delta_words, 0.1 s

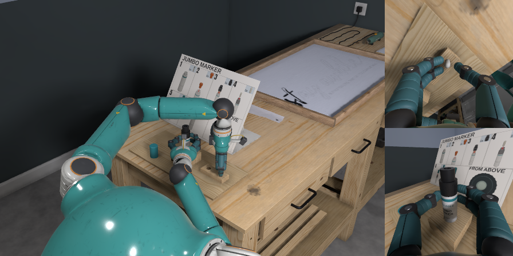R -28 804 1291, 5 5 100, 100 0 -5, 25, tips 0 -21 145, 12 21 146, -12 21 146. L 95 861 1179, 0 100 -1, -7 -1 -100, 19, tips 0 19 145, 12 -18 147, -12 -18 147. Camera 914, 0 51 86, 100 0 0

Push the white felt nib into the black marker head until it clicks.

R right 0 tipaway 0 close 15t500527487i500479491m500479491 L down 6 tipaway 0 close 1t500500500i500500500m500500500
